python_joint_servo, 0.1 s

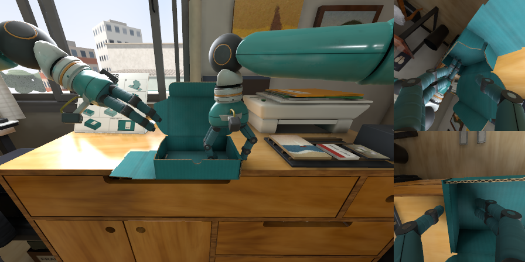R joints 79 33 -62 84 70 -98 -27, 503 -85 29, 0 -11 -99, 0 99 -11, 57, tips 0 -38 145, 12 36 147, -12 36 147. L joints 56 61 -40 100 110 -59 -109, 491 107 127, 7 -78 -62, 82 40 -41, 51, tips 0 38 146, 12 -30 147, -12 -30 147. Torso joints 465. Base. Head 0 23. Camera 200 0 230, 92 0 -39, 0 -100 0
right.servo_j([1.382, 0.580, -1.077, 1.459, 1.217, -1.709, -0.471])
right.gripper.move(0.057)
right.move_thumb(0.000, -0.038, 0.145)
right.move_index(0.012, 0.036, 0.147)
right.move_middle(-0.012, 0.036, 0.147)
left.servo_j([0.986, 1.059, -0.697, 1.740, 1.923, -1.031, -1.900])
left.gripper.move(0.051)
left.move_thumb(0.000, 0.038, 0.146)
left.move_index(0.012, -0.030, 0.147)
left.move_middle(-0.012, -0.030, 0.147)
torso.move(0.465)
base.move(0.000, 0.000, 0.000)
head.move(0.000, 0.401)

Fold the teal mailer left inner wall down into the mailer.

right.servo_j([1.385, 0.567, -1.080, 1.438, 1.214, -1.705, -0.478])
right.gripper.move(0.058)
right.move_index(0.012, 0.036, 0.146)
left.servo_j([0.985, 1.135, -0.726, 1.752, 1.940, -1.056, -1.625])
left.gripper.move(0.039)
left.move_thumb(0.000, 0.032, 0.145)
left.move_index(0.012, -0.024, 0.146)
left.move_middle(-0.012, -0.023, 0.146)
head.move(-0.002, 0.398)
